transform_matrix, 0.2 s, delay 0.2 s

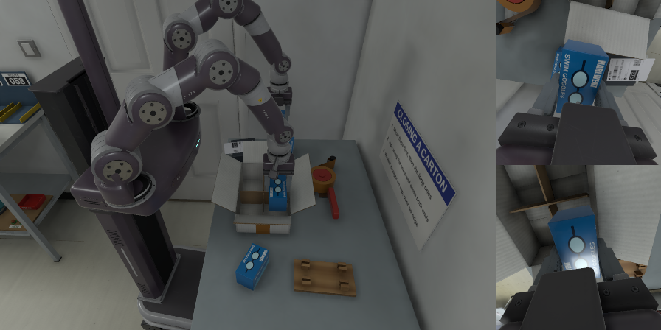R 421 39 169, 1 0 -100, 99 13 1, 57. L 383 349 236, 0 0 -100, -99 -12 0, 57. Base. Camera 480 -647 868, -17 73 -66, 98 19 -4
right matrix: -0.128 0.992 0.009 0.421 0.992 0.128 -0.003 0.039 -0.004 0.009 -1.000 0.169; gripper: 0.057
left matrix: 0.124 -0.992 0.001 0.383 -0.992 -0.124 -0.004 0.349 0.004 -0.001 -1.000 0.236; gripper: 0.057
base: 0.000 0.000 0.000

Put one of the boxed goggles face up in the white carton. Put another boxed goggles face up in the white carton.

right matrix: -0.128 0.984 0.123 0.416 0.992 0.127 0.009 0.038 -0.007 0.123 -0.992 0.117; gripper: 0.053
left matrix: 0.124 -0.992 0.000 0.383 -0.992 -0.124 -0.004 0.349 0.004 0.000 -1.000 0.236; gripper: 0.053
